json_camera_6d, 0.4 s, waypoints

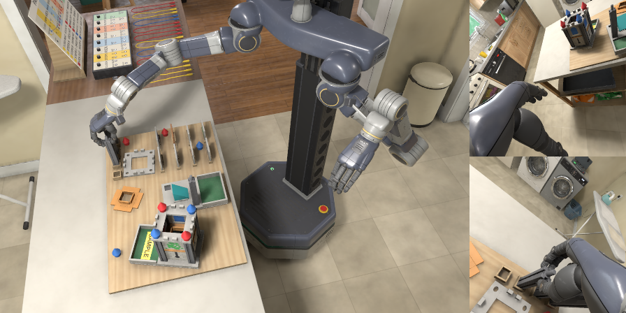R -460 -55 1458, 4 64 76, -98 18 -11, 17, tips 15 31 124, 23 63 125, 7 62 125, -10 40 60, -21 40 55. L 320 50 1172, 4 64 77, 74 -53 41, 96, tips 15 12 123, 21 -106 124, 4 -106 125, -13 -107 122, -28 -104 102. Base. Camera 1219, -3 -64 -77
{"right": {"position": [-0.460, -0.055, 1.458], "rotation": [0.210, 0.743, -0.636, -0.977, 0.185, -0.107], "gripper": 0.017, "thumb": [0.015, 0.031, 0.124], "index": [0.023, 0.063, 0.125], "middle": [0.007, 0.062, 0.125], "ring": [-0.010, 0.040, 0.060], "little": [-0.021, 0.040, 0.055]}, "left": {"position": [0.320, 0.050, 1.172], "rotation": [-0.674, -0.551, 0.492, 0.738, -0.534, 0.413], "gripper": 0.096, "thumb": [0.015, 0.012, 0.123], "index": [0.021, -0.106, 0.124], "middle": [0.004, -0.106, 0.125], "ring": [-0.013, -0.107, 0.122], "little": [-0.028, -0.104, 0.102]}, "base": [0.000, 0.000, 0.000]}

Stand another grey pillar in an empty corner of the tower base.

{"right": {"position": [-0.460, -0.060, 1.452], "rotation": [0.210, 0.743, -0.636, -0.977, 0.185, -0.107], "gripper": 0.002, "thumb": [0.016, 0.043, 0.120], "index": [0.023, 0.058, 0.124], "middle": [0.006, 0.055, 0.122], "ring": [-0.010, 0.041, 0.057], "little": [-0.021, 0.041, 0.052]}, "left": {"position": [0.320, 0.050, 1.172], "rotation": [-0.674, -0.551, 0.492, 0.738, -0.534, 0.413], "gripper": 0.096, "thumb": [0.015, 0.012, 0.123], "index": [0.021, -0.106, 0.124], "middle": [0.004, -0.106, 0.125], "ring": [-0.013, -0.107, 0.122], "little": [-0.028, -0.104, 0.102]}, "base": [0.000, 0.000, 0.000]}
